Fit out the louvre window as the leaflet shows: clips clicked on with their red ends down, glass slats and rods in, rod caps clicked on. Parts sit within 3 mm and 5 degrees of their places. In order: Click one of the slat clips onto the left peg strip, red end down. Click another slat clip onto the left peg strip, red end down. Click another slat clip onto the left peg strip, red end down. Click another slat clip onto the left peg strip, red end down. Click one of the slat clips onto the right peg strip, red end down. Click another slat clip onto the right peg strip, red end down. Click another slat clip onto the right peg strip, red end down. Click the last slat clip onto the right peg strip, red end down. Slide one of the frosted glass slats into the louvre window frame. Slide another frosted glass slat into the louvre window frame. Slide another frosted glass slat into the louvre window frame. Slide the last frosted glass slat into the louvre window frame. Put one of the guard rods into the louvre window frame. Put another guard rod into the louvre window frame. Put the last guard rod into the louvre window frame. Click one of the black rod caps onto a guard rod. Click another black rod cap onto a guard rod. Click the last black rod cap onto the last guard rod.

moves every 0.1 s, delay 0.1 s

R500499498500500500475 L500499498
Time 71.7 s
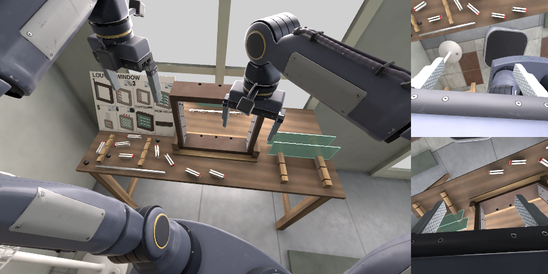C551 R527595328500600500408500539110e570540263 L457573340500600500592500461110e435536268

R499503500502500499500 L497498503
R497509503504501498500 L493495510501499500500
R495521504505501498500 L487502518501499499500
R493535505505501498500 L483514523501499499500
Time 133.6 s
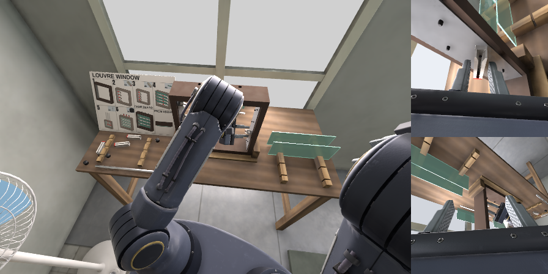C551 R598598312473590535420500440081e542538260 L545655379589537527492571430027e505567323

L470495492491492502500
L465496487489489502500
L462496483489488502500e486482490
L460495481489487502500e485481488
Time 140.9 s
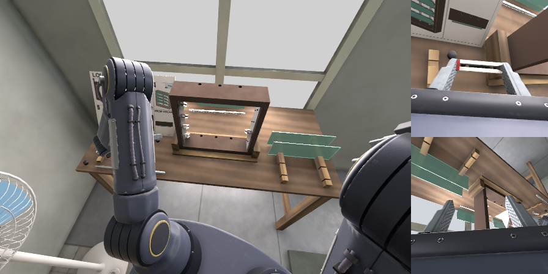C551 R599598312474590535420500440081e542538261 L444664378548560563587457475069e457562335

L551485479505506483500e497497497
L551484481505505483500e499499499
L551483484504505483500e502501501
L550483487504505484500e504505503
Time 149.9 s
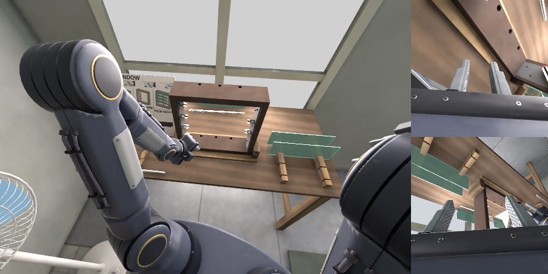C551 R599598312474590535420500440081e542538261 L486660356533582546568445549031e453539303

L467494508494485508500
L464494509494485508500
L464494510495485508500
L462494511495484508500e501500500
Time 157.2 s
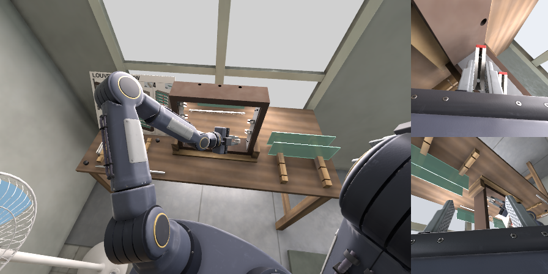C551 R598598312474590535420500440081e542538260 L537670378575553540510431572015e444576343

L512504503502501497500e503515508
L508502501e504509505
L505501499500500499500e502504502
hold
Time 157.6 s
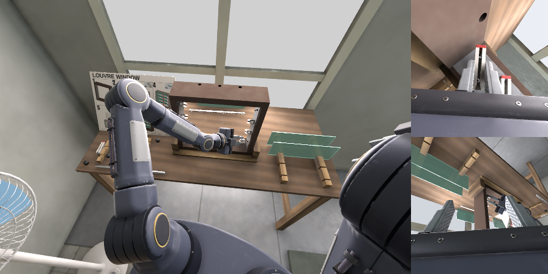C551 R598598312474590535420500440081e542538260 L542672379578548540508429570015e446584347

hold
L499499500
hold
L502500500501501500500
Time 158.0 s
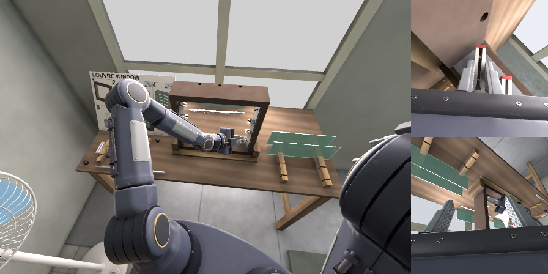C551 R598598312474590535420500440081e542538260 L542672379578548539508430571015e446584347

L505500500
L506499500
L507499499
L509500499
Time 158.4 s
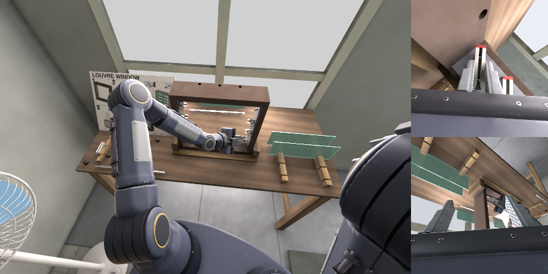C551 R598598312474590535420500440081e542538260 L544672379579548539508429570015e447585348

L511501499
L514501499500501500500
L515501499
L514502500
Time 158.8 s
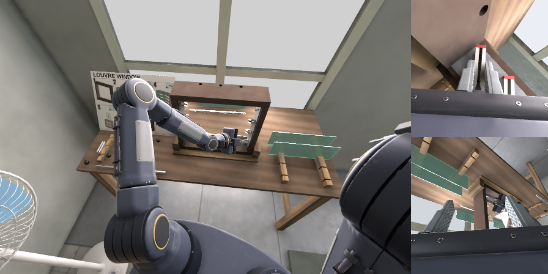C551 R599598312474590535420500440081e543538261 L547672379578548539509429570015e451584348

L510501500
L506501500
L501500499
L498500499
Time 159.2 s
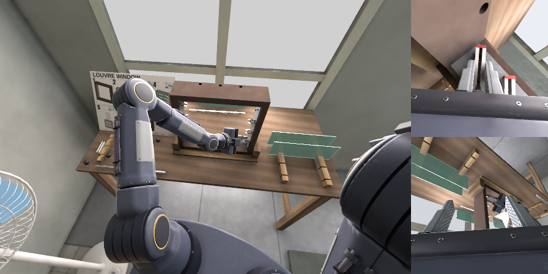C551 R599598312474590535420500440081e543538261 L547672379578548539508429570015e451584348

L496499499
hold
hold
L499499499
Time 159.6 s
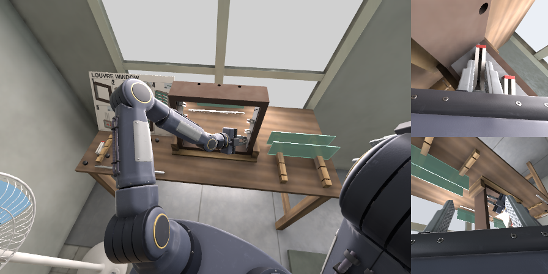C551 R598598312473590535420500440081e542538260 L546672379579548539509429570015e448585348

L501499499500500500512
L501499499
hold
hold
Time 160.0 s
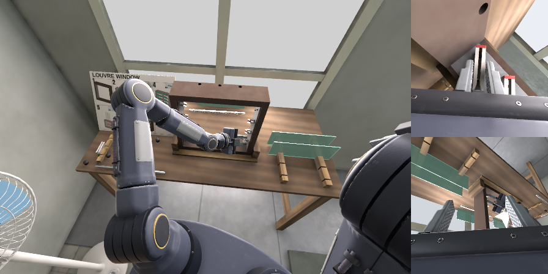C551 R598598312474590535420500440081e542538260 L546672379579548539509429570026e449585348

hold
hold
L491497498
L481495496
L474494493498500504500
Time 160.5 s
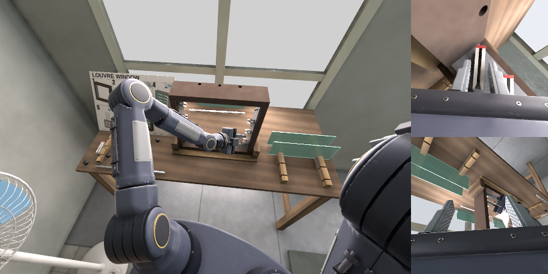C551 R598598312474590535420500440081e542538260 L543671379578548539509429570027e447584348

L472494490495499508500
L469494487495499511500
L465494483495499514500
L461493481495499516500
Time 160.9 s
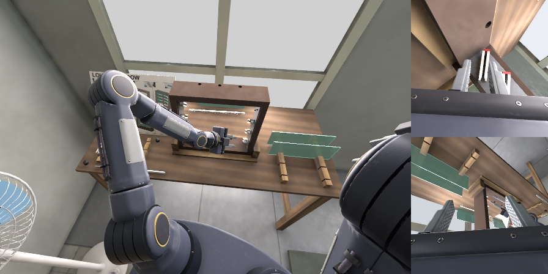C551 R598598312474590535420500440081e542538260 L530669374571560536517435575027e441574341

L458492480494498517540
L457492480494497517540
L456490479495496517540
L455489480496495517540
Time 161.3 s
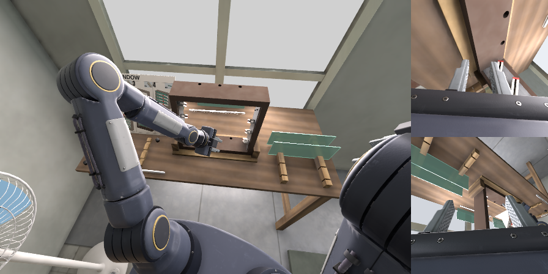C551 R598598312474590535420500440081e542538260 L512665366552579533529448580040e442556327

L454488480495495517538
L453487481495493516500
L451486482496492516500e506478460
L450483484496490515500
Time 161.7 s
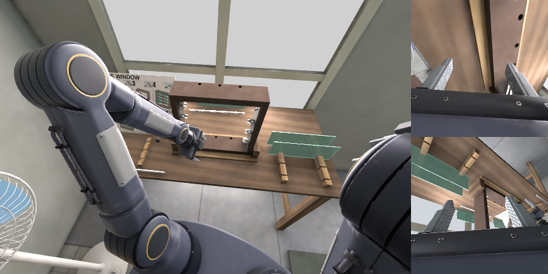C551 R598598312474590535420500440081e542538261 L492660358529591531532461586085e447543309

L449482486495488513500
L450482488495488511500
L449481491495487509500
L448480495495486507500
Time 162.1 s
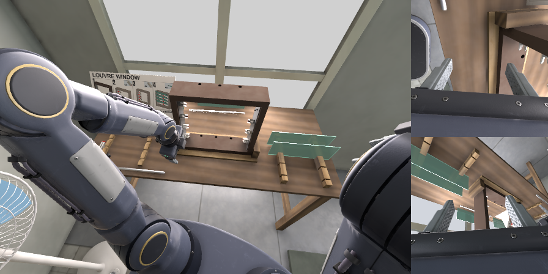C551 R599598312474590535420500440081e542538261 L470653352507596527523472593085e442537293

L449482498495486505500
L449485501495487503500
L449487504495488501500
L448490508495490500500
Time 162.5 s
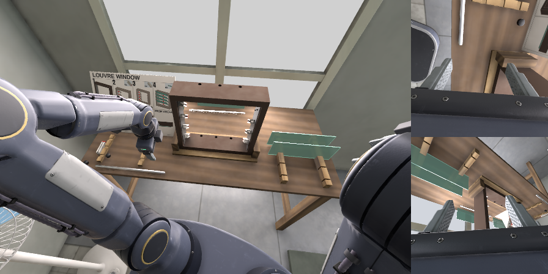C551 R599598312474590535420500440081e543538261 L448646352497598520504480598085e435537283

L450495510496492499500
L451500512497495498500
L452503514497497498500
L453507515497499498500
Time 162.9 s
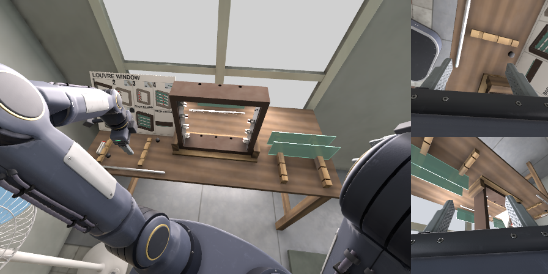C551 R599598312474590535420500440081e543538261 L426644357498599514494486599085e436537287

L453510516497501498500
L454513516498502498500
L456515516499503498500
L456517516499504499500
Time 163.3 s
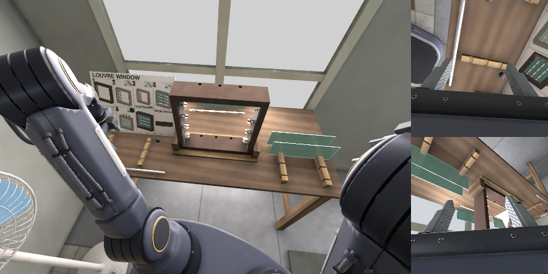C551 R599598312474590535420500440081e543538261 L405650364502600509494491599085e438542304

L457518517498505499500
L458520517498505499500
L460523517499505499500
L461526516499505500500
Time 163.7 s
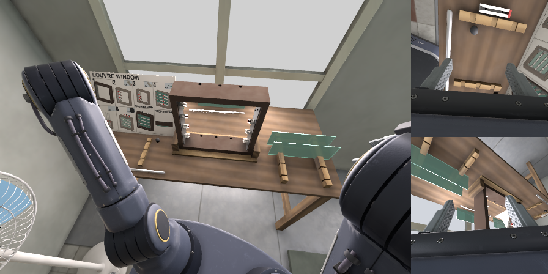C551 R599598312474590535420500440081e543538260 L386659372505600505501495600085e431556321

L463527515498505501500
L470526512498504502500
L477525509499503503500
L486521505499501504500
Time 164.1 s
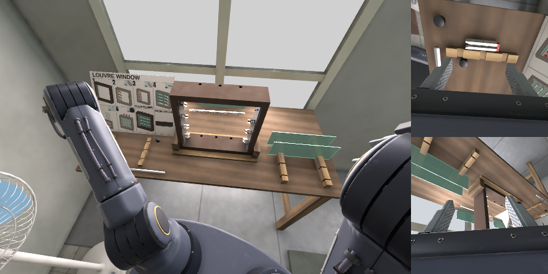C551 R599598312474590535420500440081e543538260 L371671379505600502508498600085e422573331

L492518503498500504500
L496509501499500503500
hold
hold
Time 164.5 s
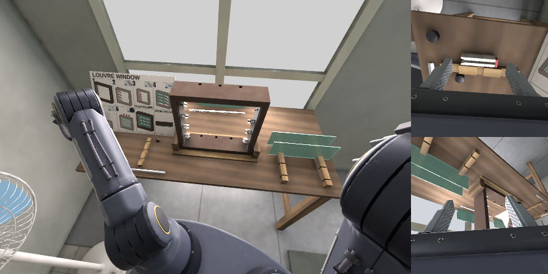C551 R599598312474590535420500440081e543538260 L368677380500600500509500600085e420581335

hold
L501499499
hold
hold
L501499499
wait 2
L501507499
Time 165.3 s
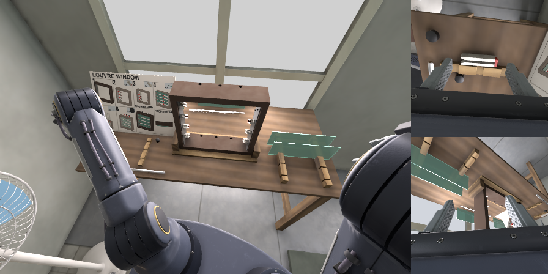C551 R599598312474590535420500440081e543538260 L368677380500600500509500600085e420581335

L501515499
L501520499
L501520499
L501515499
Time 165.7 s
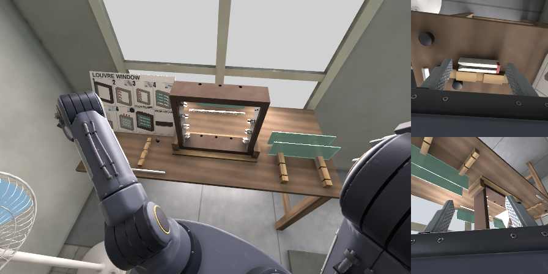C551 R599598312474590535420500440081e543538260 L368685380500600500509500600085e419584336

L500509499
L500504499
hold
hold
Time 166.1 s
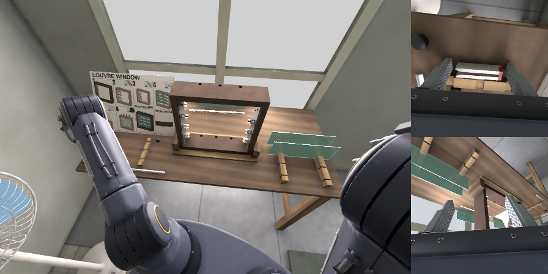C551 R599598312474590535420500440081e543538260 L368689380500600500509500600085e418587337

L500498498500500500460
L500498498500500500460
L500499499500500500460
hold
L501499499500500500460
L501499499500500500490
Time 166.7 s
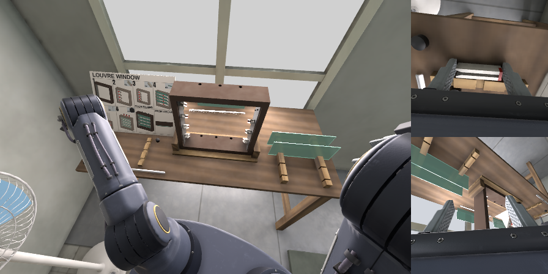C551 R599598312474590535420500440081e543538260 L368689380500600500509500600070e418588337

L501499499500500500490
L500499499500500500490
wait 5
L501492499
L501485498
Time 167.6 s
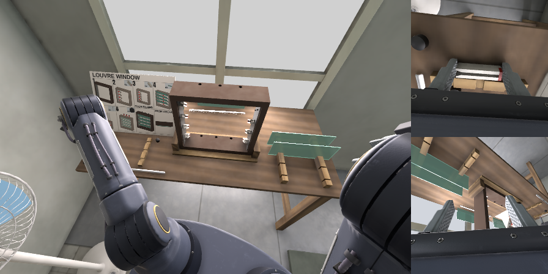C551 R599598312474590535420500440081e543538260 L368689380500600500509500600069e418588337

L501482498
L503481498500500501500
L515480496500500502500
L528482492499499503500
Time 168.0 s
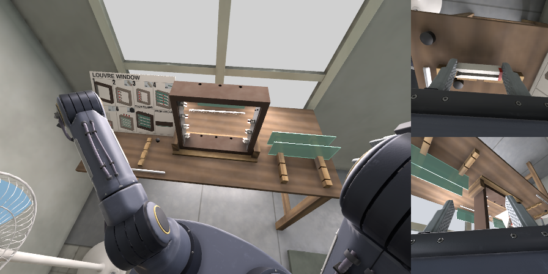C551 R599598312474590535420500440081e543538260 L369682380500600500509500600069e420583336

L539490490499500503500
L546499489499501501500
L548497488499502499500
L546494487500502497500
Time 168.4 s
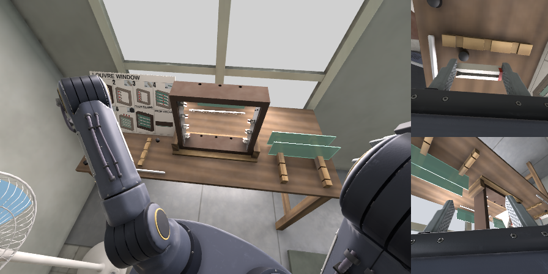C551 R599598312474590535420500440081e543538260 L384678376496600499509502600069e430570334

L538508489501501497500
L528525492501500498500
L515527495
L504517498500500499500
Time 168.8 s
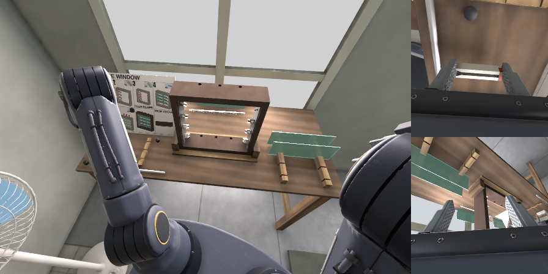C551 R599598312474590535420500440081e542538261 L400680372499600499511501599069e436565333

L501510499
L501507499
hold
L500500499
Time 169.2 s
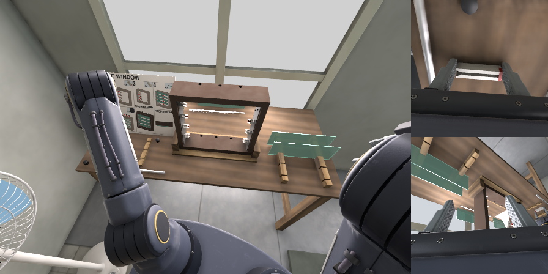C551 R599598312474590535420500440081e543538260 L402689372500600499511501599069e435569335

hold
hold
L500500499500500500516
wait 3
L500499499
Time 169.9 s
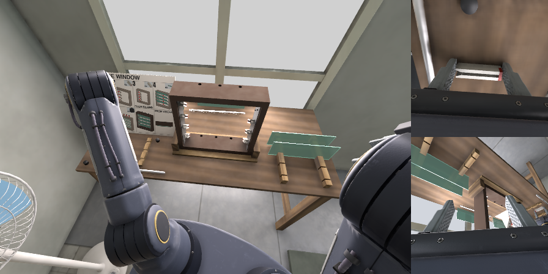C551 R599598312474590535420500440081e543538261 L402689372501600500511500599078e434569335

hold
hold
hold
L500489499
L501478498
